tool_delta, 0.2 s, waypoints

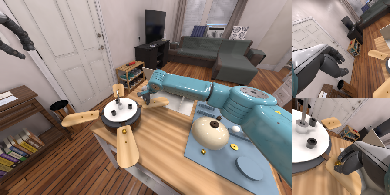R 1 396 453, 1 100 0, -33 0 94, 23, tips 16 28 125, 21 65 125, 4 66 126. L -388 79 334, -1 94 34, 5 34 -94, 26, tips 15 -26 124, 21 -68 125, 5 -68 125. Base. Head 0 39. Camera 544, 0 63 78, 100 0 0

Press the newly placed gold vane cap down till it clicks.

R498497492500501500500t500500500i500500500m500500500 L500500500500500500499t500500500i500499500m500501500 B500500500 E500500
